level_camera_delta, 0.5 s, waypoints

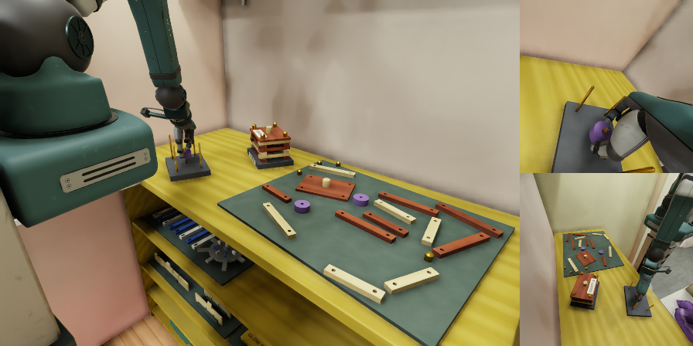R -250 359 947, -11 99 2, 22 1 98, 21, tips 15 22 124, 16 71 125, 6 45 63. Base. Camera 424, 0 42 91, 100 1 0

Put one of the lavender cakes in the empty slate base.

R500526500500500500485t501507499i501491498m500500500 B500500500
